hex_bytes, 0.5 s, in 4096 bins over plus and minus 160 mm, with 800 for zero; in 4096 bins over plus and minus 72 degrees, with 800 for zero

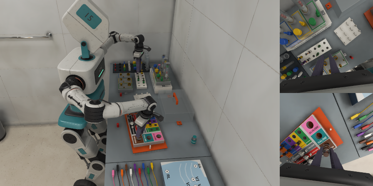R 17 911 870, -17 98 11, -54 0 -84, 29. L 7 826 1502, 0 100 0, -31 0 -95, 21. Base. Camera 994, 1 58 82, 100 -2 0

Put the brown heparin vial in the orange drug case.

82E7FD89D80A7F77FDCEE800800800800800800D61800800800
